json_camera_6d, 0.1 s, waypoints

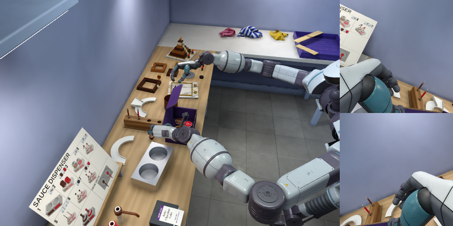R 46 -227 1759, -46 88 -14, -83 -37 42, 32, tips 22 32 153, 30 85 154, 6 85 154. L -55 77 1423, -13 -10 99, 99 -12 12, 33, tips 21 -31 153, 29 -84 155, 6 -85 154. Base. Camera 1234, -1 -75 -66
{"right": {"position": [0.046, -0.227, 1.759], "rotation": [-0.320, -0.308, -0.896, -0.827, -0.370, 0.423], "gripper": 0.032, "thumb": [0.022, 0.032, 0.153], "index": [0.030, 0.085, 0.154], "middle": [0.006, 0.085, 0.154]}, "left": {"position": [-0.055, 0.077, 1.423], "rotation": [-0.104, -0.988, -0.119, 0.986, -0.118, 0.116], "gripper": 0.033, "thumb": [0.021, -0.031, 0.153], "index": [0.029, -0.084, 0.155], "middle": [0.006, -0.085, 0.154]}, "base": [0.000, 0.000, 0.000]}

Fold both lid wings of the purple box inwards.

{"right": {"position": [0.045, -0.215, 1.756], "rotation": [-0.320, -0.308, -0.896, -0.827, -0.370, 0.423], "gripper": 0.029, "thumb": [0.022, 0.036, 0.153], "index": [0.030, 0.083, 0.154], "middle": [0.006, 0.083, 0.154]}, "left": {"position": [-0.051, 0.075, 1.434], "rotation": [-0.104, -0.988, -0.117, 0.986, -0.118, 0.115], "gripper": 0.028, "thumb": [0.021, -0.034, 0.153], "index": [0.029, -0.082, 0.154], "middle": [0.006, -0.083, 0.154]}, "base": [0.000, -0.001, 0.000]}
